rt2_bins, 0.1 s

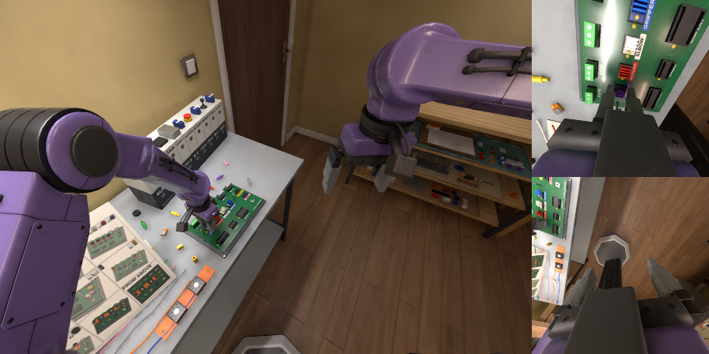R 382 -186 1241, 0 0 -100, 0 -100 0, 94. L 501 178 904, 0 0 -100, -55 -84 0, 24. Base. Camera 129 -4 1545, 68 -3 -74, -5 -100 0

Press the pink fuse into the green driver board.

0 128 128 128 128 128 128 0 128 128 135 128 128 128 191 128 128 128
